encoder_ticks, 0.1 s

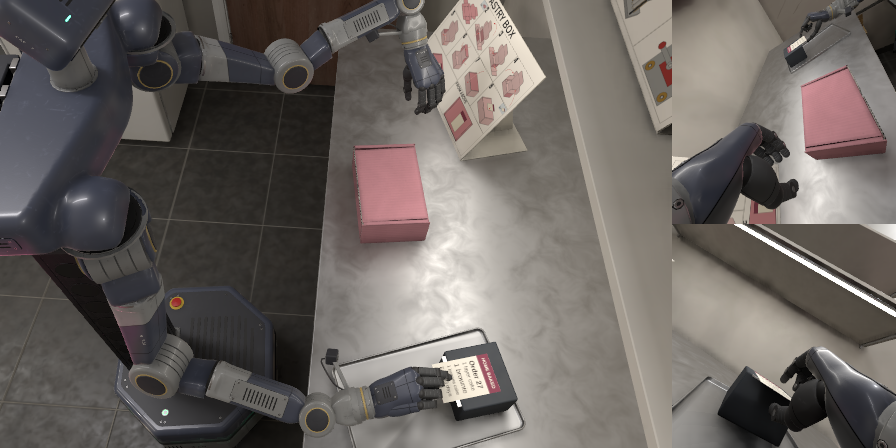R joints 71 19 -56 69 137 -32 -121, 611 -348 83, 86 12 -50, 50 6 87, 20, tips 15 23 125, 16 70 126, 6 44 74, -10 40 66, -21 39 60. L joints 20 72 4 30 32 -98 -81, 646 310 172, -1 1 -100, -42 91 2, 33, tips 15 -23 124, 21 -71 125, 4 -71 125, -12 -72 121, -28 -74 109. Torso joints 639. Base. Camera 373 -672 1130, 5 55 -83, 100 -6 2
2855,2269,1415,2828,3604,1680,674,20,15,23,125,16,70,126,6,44,74,-10,40,66,-21,39,60,2277,2871,2096,2391,2417,928,1132,33,15,-23,124,21,-71,125,4,-71,125,-12,-72,121,-28,-74,109,639,0,0,2048

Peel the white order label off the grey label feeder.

2837,2276,1425,2820,3615,1686,665,19,15,22,125,16,71,126,6,43,74,-10,40,67,-21,39,59,2277,2871,2096,2391,2417,928,1132,34,15,-22,124,21,-71,125,4,-71,125,-12,-71,121,-28,-73,109,639,0,0,2048
